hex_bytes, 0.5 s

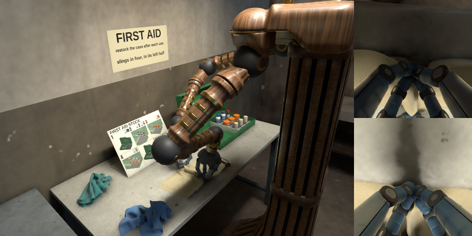R -22 844 1236, 0 100 1, 99 0 11, 10, tips 0 -9 182, 5 6 181, -1 20 174, -12 2 179. L 119 841 1122, -16 98 13, 10 15 -98, 1, tips 0 8 179, 11 1 180, 0 -13 178, -16 -2 179. Base. Camera 1678, -2 40 92, 100 5 0

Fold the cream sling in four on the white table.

8017F97DE82C8378017CC8006157D69DA7E77E68078FF80E6928037E9800800800800800800FFF800800800800800800800800800800800800800800800
